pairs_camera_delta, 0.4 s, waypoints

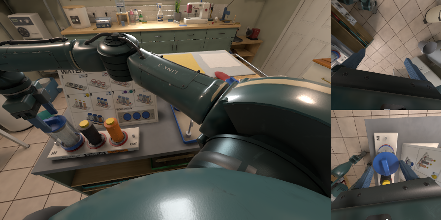R -401 33 428, -1 70 72, -35 -67 65, 73. L -509 254 26, 0 70 72, -71 51 -49, 110. Base. Head -45 46. Camera 1402, 0 -70 -72

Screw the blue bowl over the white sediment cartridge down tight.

R: position x=+0 y=+4 z=+4 rotation rx=+0.0 ry=+0.0 rz=-0.1 grip=+11 | L: position x=+0 y=+0 z=+0 | head pan=+0.1 tilt=+0.0
